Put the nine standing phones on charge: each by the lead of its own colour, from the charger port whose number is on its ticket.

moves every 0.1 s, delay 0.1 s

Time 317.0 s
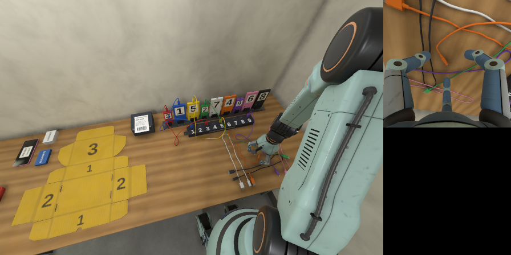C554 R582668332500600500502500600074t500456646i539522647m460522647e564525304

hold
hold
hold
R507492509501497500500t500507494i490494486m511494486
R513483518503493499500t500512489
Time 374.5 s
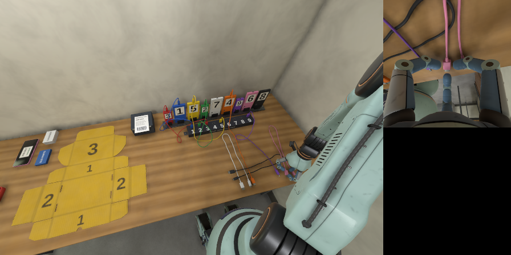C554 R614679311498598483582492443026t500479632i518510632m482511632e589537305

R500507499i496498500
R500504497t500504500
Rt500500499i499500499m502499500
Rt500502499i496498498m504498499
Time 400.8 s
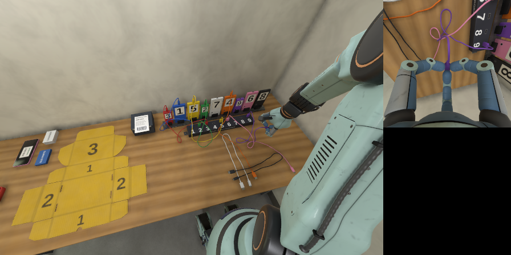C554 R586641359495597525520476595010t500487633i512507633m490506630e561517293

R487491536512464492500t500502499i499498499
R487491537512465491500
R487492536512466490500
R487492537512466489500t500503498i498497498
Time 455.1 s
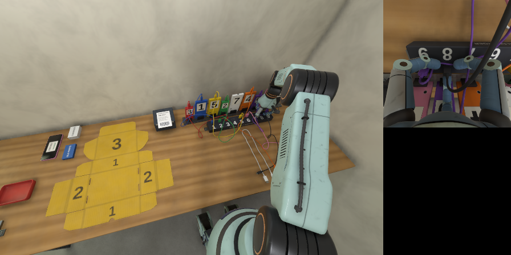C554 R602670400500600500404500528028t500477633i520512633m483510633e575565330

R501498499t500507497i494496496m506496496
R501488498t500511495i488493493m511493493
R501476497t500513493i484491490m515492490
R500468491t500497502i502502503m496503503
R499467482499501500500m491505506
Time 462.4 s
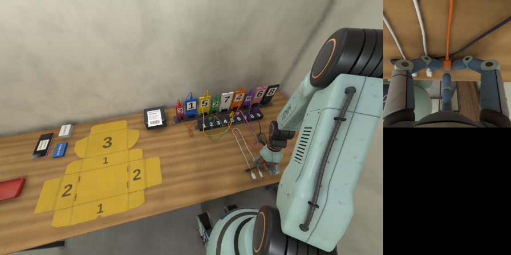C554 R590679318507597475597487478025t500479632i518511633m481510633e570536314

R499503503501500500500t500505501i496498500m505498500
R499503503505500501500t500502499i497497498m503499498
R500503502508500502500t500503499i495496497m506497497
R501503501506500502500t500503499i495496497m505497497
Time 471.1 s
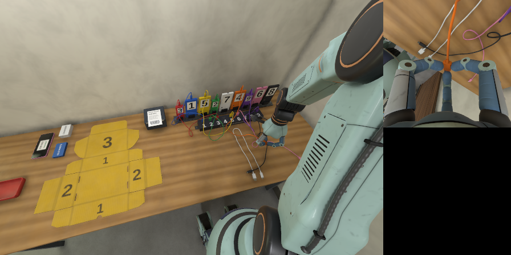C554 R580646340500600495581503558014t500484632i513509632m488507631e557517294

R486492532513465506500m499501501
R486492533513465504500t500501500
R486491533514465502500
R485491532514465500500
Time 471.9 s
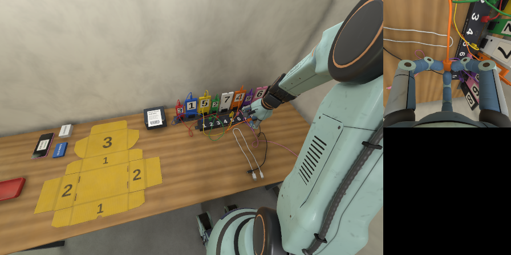C554 R566639370489595529490470595015t500483632i514509632m487507632e555517294

R485491532515467491500t500503499i497498498m502499499
R485491532514467490500i496497497m503498498
R485492532514468489500t500503498
R486492533515469487500i497497498m501499499
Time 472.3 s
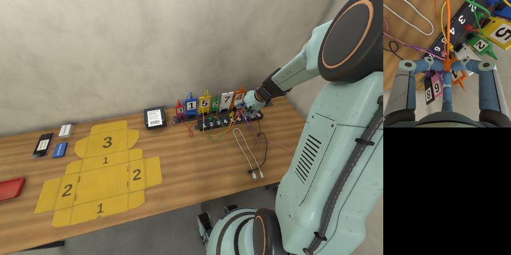C554 R561635382487590541448459575014t500484632i513509632m489507631e553519297

R485492533515469486500t500502499i498498499m501500500
R484491533514470484500i499498499m500500501
R485493534513472484500t500501500
R485500536511477486500m499501501
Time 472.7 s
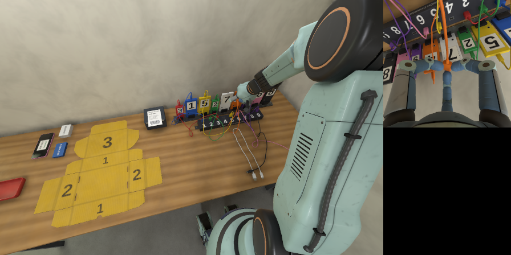C554 R553631399486583554412465531014t500484633i513509632m489507632e551521301

R487508538509483489500
R489513535505491494500i500499500
R493514527
R496509515
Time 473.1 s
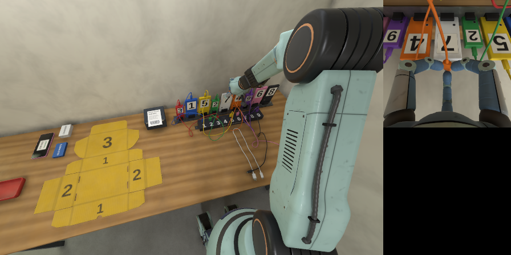C554 R549637412486581556406471519015t500484633i514509632m488507632e550530311

hold
R500499500
hold
hold
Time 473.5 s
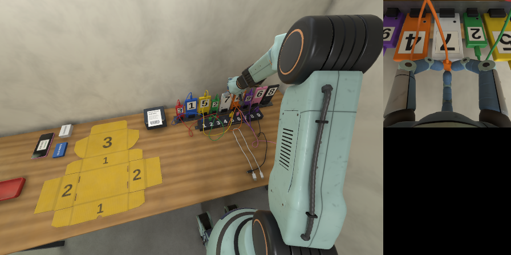C554 R549637413486581557406471519015t500484633i514509632m488507632e550530312

R499502501495499501500
R499503501490498501500
R500505501487499498500i499500500
R500505501487501495500
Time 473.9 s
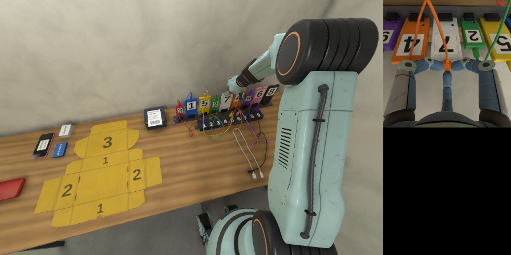C554 R549638413486589544406475521015t500484633i514509633m488507632e550533315

R500505500491501495500
R500505500
R500505499499500499500m499500500
R501505498
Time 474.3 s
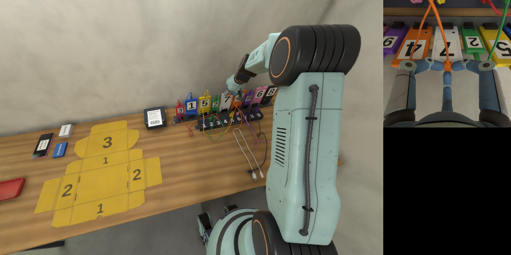C554 R549640413490591539405479523015t500485632i514510633m488508632e549535317

R501505498i500499500m500499500
R501504497t500499500i501500500m500499500
R501504497501500502500t500496500i503501500m498501500
R501505497503499505500t500496500i504501500
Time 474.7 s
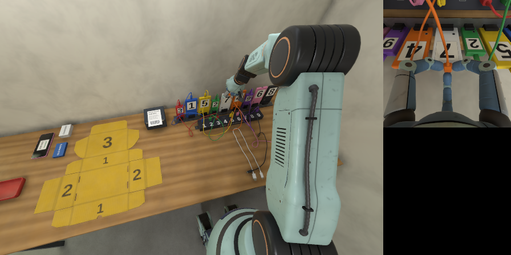C554 R549640412489591540405478523019t500483632i514511633m485509632e550535316

R501505498507499507500
R501504499509499507500i501500500
R501503500510499505500
R500503500510500503500m501499501
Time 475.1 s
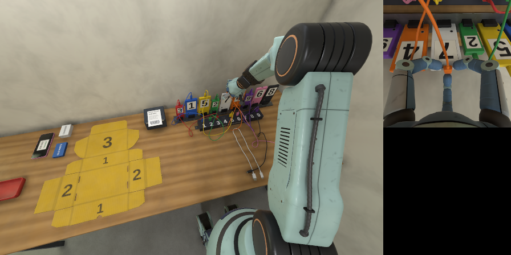C554 R549641412480584550407467518023t500480632i517511633m483510631e552534315

R500503500510502500500
R501503500509502497500i500498499m499500501
R501503499504503494500t500503499i497496498m502498499
R500503499499503492500t500504498i495496497m504497498
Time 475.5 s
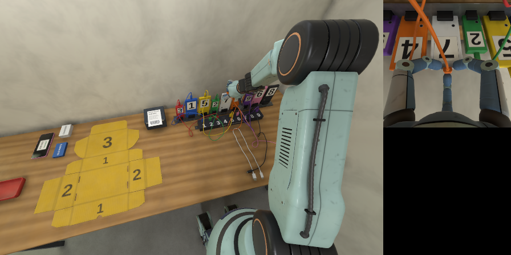C554 R549641412484578560407468517023t500481632i517510632m483511632e551532314

R499504499498503490500m504497498
R500503500499503490500
R501503499499503492500i498499499
R501503500501503493500
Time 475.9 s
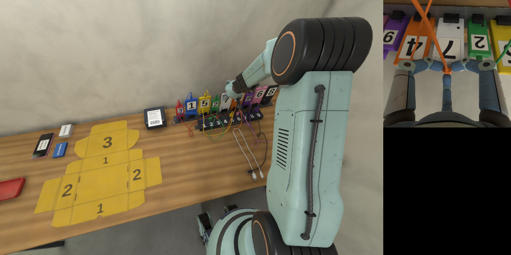C554 R549641412498580560404482521018t500483631i514508631m483510631e547531313

R501503500503503493500i499499499
R500503500505502494500
R501503499506501497500
R501503499506500501500e501500500
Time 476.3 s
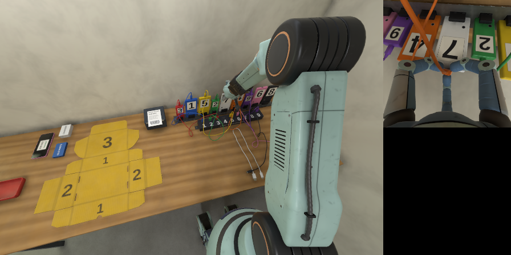C554 R550639413505576565404487523017t500484631i513506629m483509630e545530312

R502502498507498504500t500501500i498500500
R499504503507497507500t500498502i503503503m500500502
R496514499504495511500
R498502497503495512500i506505506m499501503
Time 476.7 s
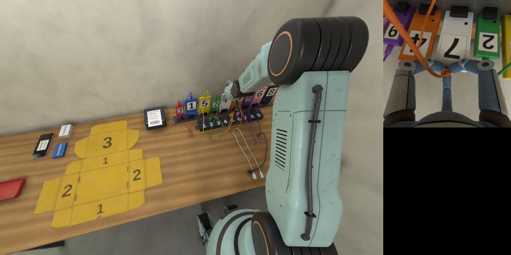C554 R549642413497571570404477519017t500483632i513507630m484508632e547531313

R500502499501495511500t500499501i504504504m500501502
R501501501500496510500t500504500i497499501
R500501501499497507500t500502499i497498498m504499498
R500500500t500503498i494497496m506497496
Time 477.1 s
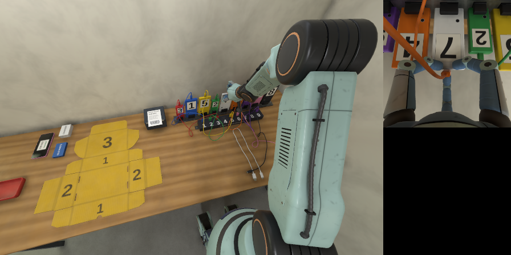C554 R549642413483569570408464513018t500485632i515509633m483510633e551533314

R499499501
R500499501t500502499i497498498
R500498500
Rt500502499i498498499m505497498
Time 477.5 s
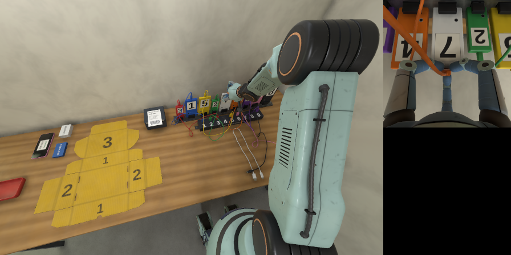C554 R549641413482569570408464513013t500486631i512507630m486508631e551532314

R500499501t500503499i497498499
Ri496498499
Rt500503499
Ri496498498m504498498
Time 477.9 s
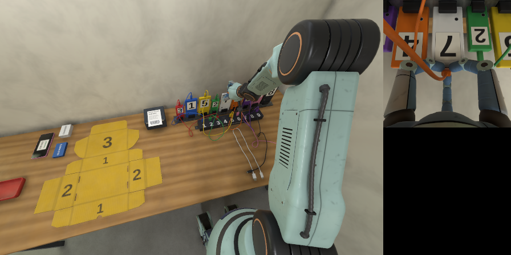C554 R549641413482569570408464513011t500487631i511506631m487507631e551532314

hold
R499499500t500504498i495498497m505497497
R500494498t500505498i494497496m507496496
R501489494500501499500
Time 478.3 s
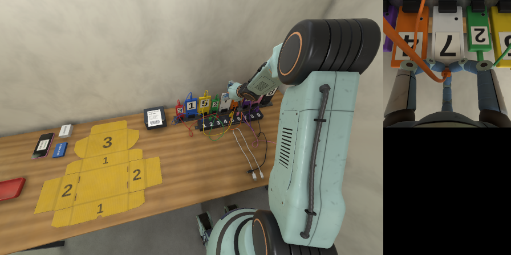C554 R549640413482569570408464513010t500487631i510506630m488507631e551531313

R504491479499502497500t500505498i493496496m507495496
R506499466497503493500
R502508467489504485500t500505497i493495495m508495495
R497515475480505479500t500506496i492494494m510495493
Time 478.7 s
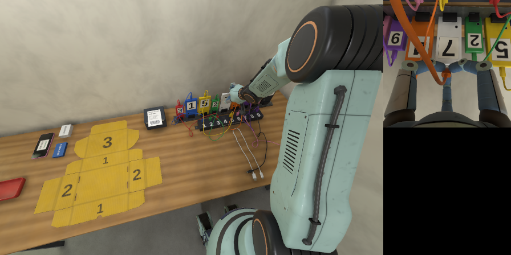C554 R551640400498578562404481521009t500488631i510506630m488507632e548525307

R494516484478504482500t500507495i491494493m511494492
R493514491480503489500t500508495
R493513492481503493500t500506496i492495494m509495493
R495514492478503495500t500507496i491494493m510494492
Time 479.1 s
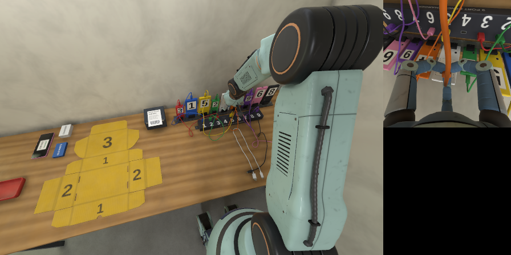C554 R549646395513591540404502527008t500488630i510506630m488507631e542528309

R495517491471503499500t500504498i494496496m507496495
R493522493468503506500i493495495m508496494
R494526496471502511500t500506497i492495494m509495493
R495528500480501510500t500507496i491494493m511494492
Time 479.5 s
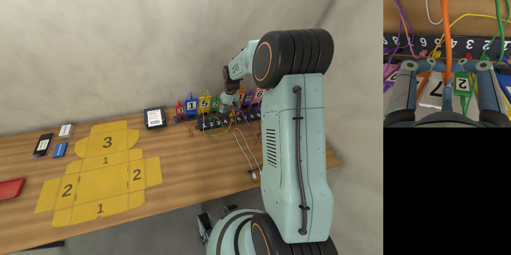C554 R547655391508600498404508528008t500488631i510506630m488507631e543542322

R497528505491500506500t500506497i492495494m509495493
R498520505498500502500t500505497i493496495m508496494
Rt500504498i494496496m507496495
R500501501
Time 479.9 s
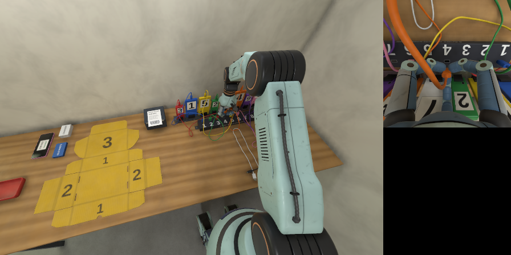C554 R545663393503599490404505528008t500488631i510506630m488507631e544552328

hold
hold
R501505499500501499500
R501512497499501496500i493495495m508496494
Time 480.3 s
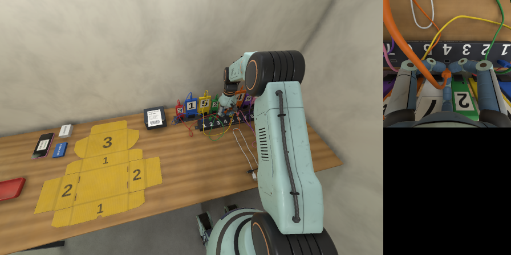C554 R546665392504599490404507528008t500488631i510506630m488507631e544552329

R500515496499501496500
R500513498499501497500
R500509500
R500507501
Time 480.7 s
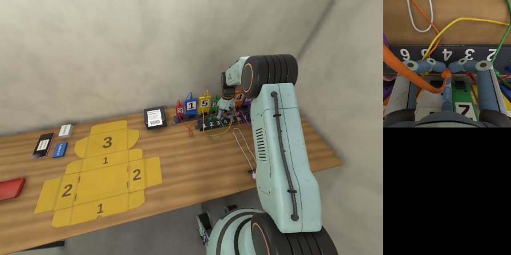C554 R546670392507599488405511529008t500488631i510505630m488507631e543556330

R500506501t500506497m509495494
R501506501i492496495
R501507501504500501500t500507496i490496494m510494493
R501509500508500502500t500508496i489496493m511493493
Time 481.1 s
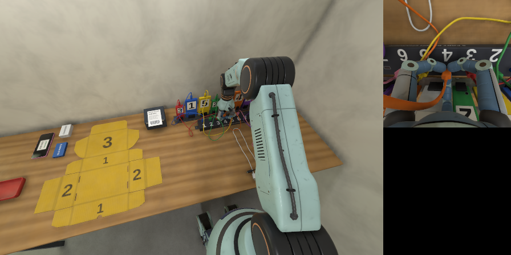C554 R546671393507600493405508530006t500489630i510503629m489507630e543556331

R501509499508500501500t500508496m512493493
hold
hold
hold
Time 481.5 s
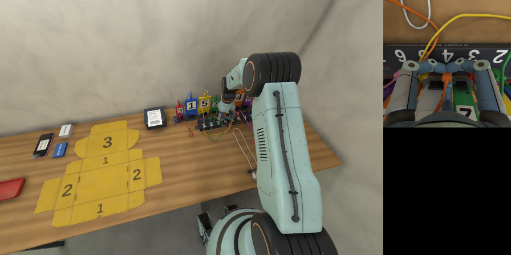C554 R546672393506600498405506530004t500491629i508501628m489508629e543553329

R500505500
R500502500t500511493i485495488m518488486
R500499500t500514490i482493484m521486482
R500499500t500508494i487496490m515490488
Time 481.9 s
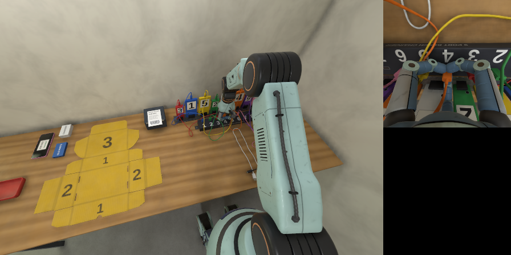C554 R546672392506600498405506530003t500491629i508501628m490508630e543553329

R500499500500500501500t500497500i500503499m503496497
Rt500489503i509508503m494501502
R500499500t500488504i511510505m492502503
Rt500490503i511510504m492503503
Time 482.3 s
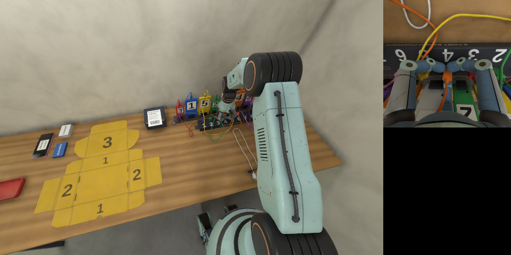C554 R546671393505600498405506530016t500483631i514506631m486508631e544553329

Rt500496501i505505502m495502502
Rt500499500i501501500m499501500
Rt500501500
Rm501500500
hold
R500499500i499500500
hold
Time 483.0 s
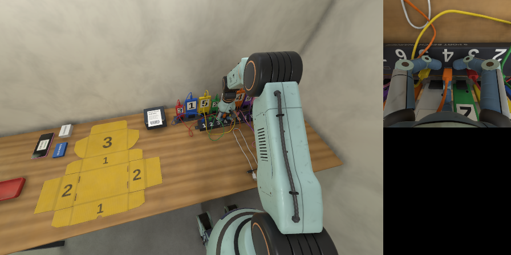C554 R546671393505600498405506530025t500480633i518510632m482510633e544552329

R499497500501499502500
R499495501502498504500
R500491501
R500490501501499502500t500505500i496497500m504497500
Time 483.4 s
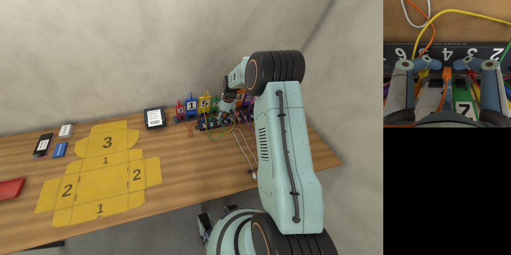C554 R546669393502600500404502528025t500480633i518511632m482510633e544550328

R499493500
R500497500500500501500i496497500m505497500
R500499500t500504500i496498500m505498500
Rt500504500i496498500m505498500
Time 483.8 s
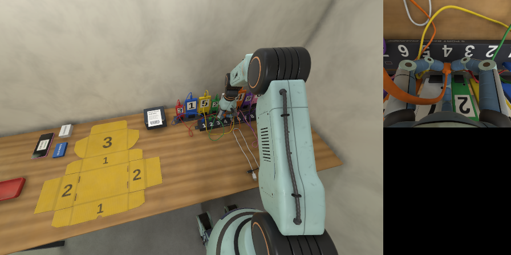C554 R546667393500600500404500528015t500484633i514508633m486507633e545549327

R500501500t500504500i496498500m505497500
Rt500499500i496497500m501499500
R500502500t500506495i490494493m510494492
Rt500514488i481489482m519489481
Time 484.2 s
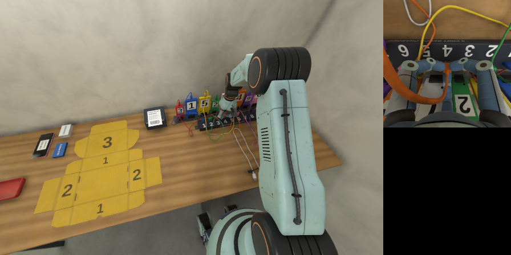C554 R545667393500600500404500528009t500486632i511505633m489506633e545549327

R500503500t500520483i476487473m526486472
Rt500520485m525486474
R501504500t500519485
R501506500
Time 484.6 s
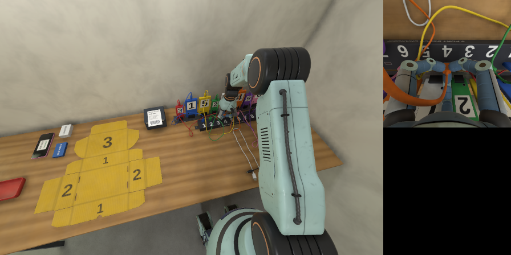C554 R545667393500600500404500528008t500488632i511506632m490506632e545549327

R500509500i475486474
R500513500
R500517500
R500517500
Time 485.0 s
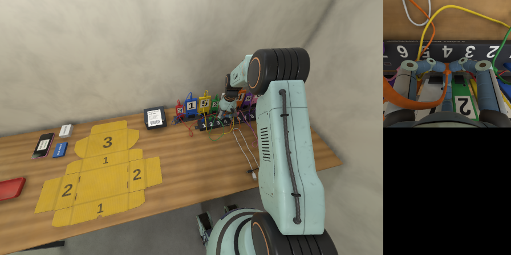C554 R545669393500600501404500528008t500488631i511506632m490506632e545550328

R501513500
R501510500t500515490i480489483m520488483
R500509500t500505497i492495495m508495495
Rt500499500i500500501m500500501
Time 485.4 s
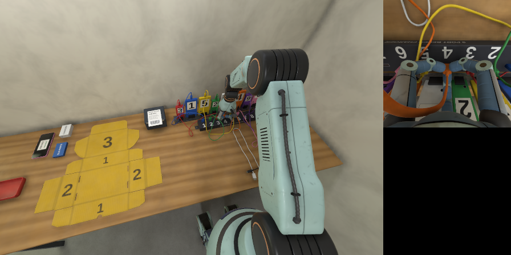C554 R546669393500600501404500528008t500488631i511506632m490506631e545550328

R500508500t500497500i502501500m498501500
R501505500t500494500i504503500m496502500
R501499500t500491501i507505500m492504500
R500497500t500494502i507505501
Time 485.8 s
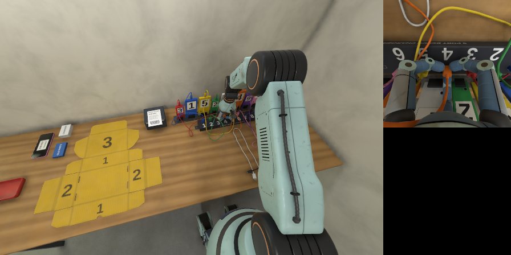C554 R546671393500600500404500528015t500483631i514507632m487508631e545551328

Ri504503501m495503501
Ri501501501
hold
hold
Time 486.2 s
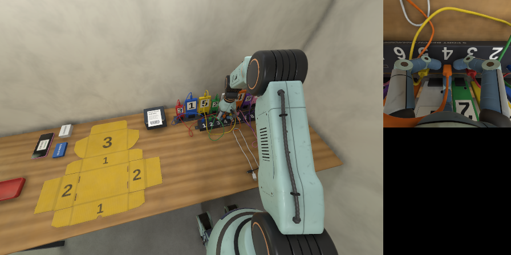C554 R545670393500600500404500528027t500479633i518511633m481511632e545551328

R500487500
R501474499
R505467494
R510468487
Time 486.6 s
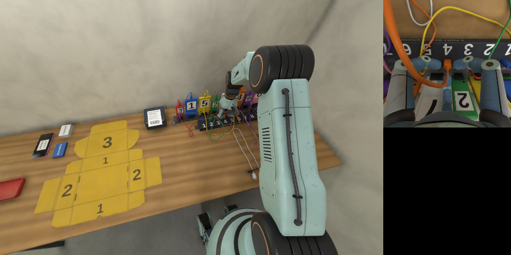C554 R547659391500600500404500528026t500479633i518511633m481511632e545545324

R518471475499501500500
R525477464499505500500t500501500i499499499
R526484457498516499500t500505498i494496496m506497497
R523490456498529499500t500503500i498498500m502498500
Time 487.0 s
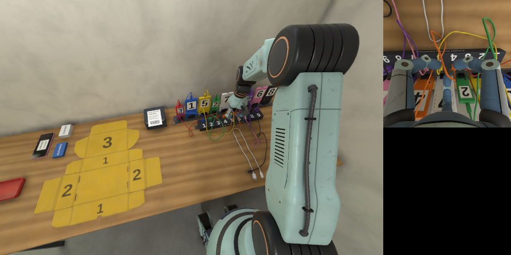C554 R556651378501600500408501538024t500480632i517510632m482511632e549532313

R519496459498538498500t500506496i492495495m508495495
R516501462497543498500t500499500i501501501m499500501
R513503465497545497500t500499501i502501502m499501502
R513504467497546497500i504502503
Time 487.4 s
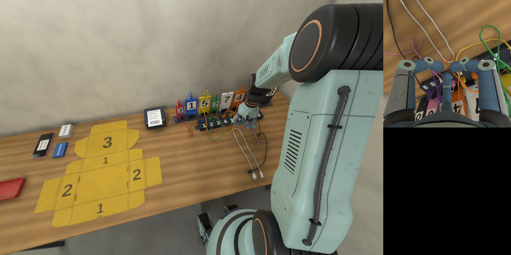C554 R563651360502600496447504585018t500482631i514508631m485508631e551525305

R512504467497545497500
R512503467498545496500
R512503467498545495500
R512504467498546495500
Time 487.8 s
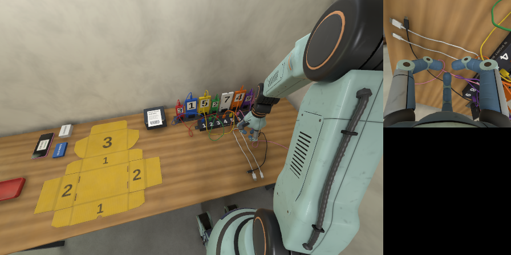C554 R569652344503600491522508597020t500482632i516509633m484509633e553521301

R512504467498545495500
R512503467499545495500
R512503468499545495500
R512504468499546494500
